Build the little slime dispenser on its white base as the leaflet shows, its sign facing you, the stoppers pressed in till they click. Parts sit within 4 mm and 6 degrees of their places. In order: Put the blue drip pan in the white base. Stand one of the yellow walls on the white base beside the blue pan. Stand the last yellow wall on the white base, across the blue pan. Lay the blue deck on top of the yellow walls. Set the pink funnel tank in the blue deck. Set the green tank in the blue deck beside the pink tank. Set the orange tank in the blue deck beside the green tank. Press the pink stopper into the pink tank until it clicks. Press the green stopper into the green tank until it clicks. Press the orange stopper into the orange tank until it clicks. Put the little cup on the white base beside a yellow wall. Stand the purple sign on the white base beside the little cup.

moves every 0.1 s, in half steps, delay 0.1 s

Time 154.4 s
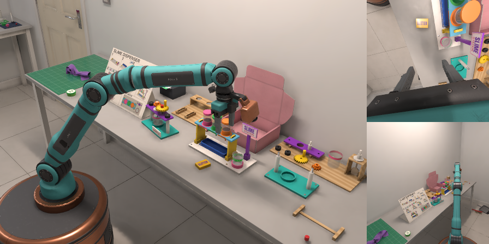C531 R544705565505600495571500570070

hold
hold
hold
hold
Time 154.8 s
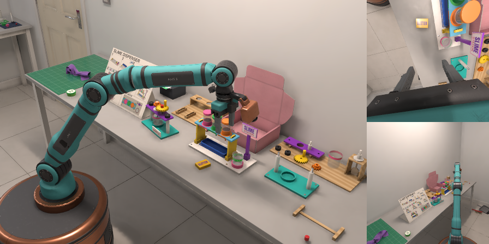C531 R544705565505600495571500570070

done
